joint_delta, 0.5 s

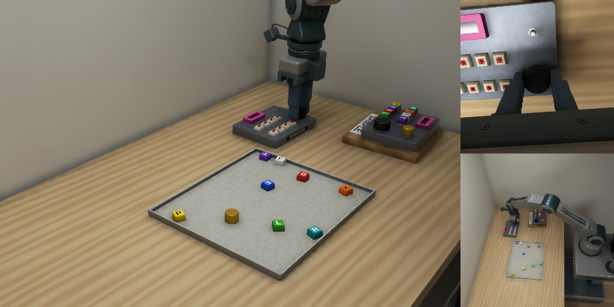R joints 7 52 -19 77 19 54 -29, 646 -192 858, 0 1 -100, -2 -100 -1, 31. Torso joints 501. Base. Camera 81 780 1318, 54 -71 -45, -79 -62 2

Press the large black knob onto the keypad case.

R502510503500501492499469 B500500500
